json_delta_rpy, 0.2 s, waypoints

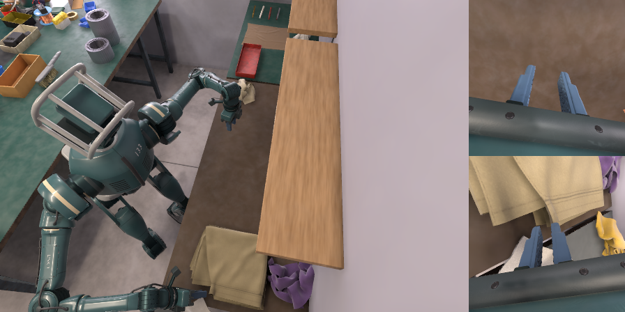R 574 -141 854, 48 54 -70, 65 32 69, 14. L 234 453 1000, 0 0 -100, -23 97 0, 34. Base. Camera 710 -117 1929, -33 41 -85, 78 63 0

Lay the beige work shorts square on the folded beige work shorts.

{"right": {"position": {"x": 4.4, "y": -16.4, "z": 17.4}, "rotation": {"roll": 0.9, "pitch": 10.1, "yaw": 1.9}}, "left": {"position": {"x": 0.4, "y": 1.0, "z": -0.1}}, "base": {"forward": 0.2, "left": -0.4, "turn_left": 0.0}}
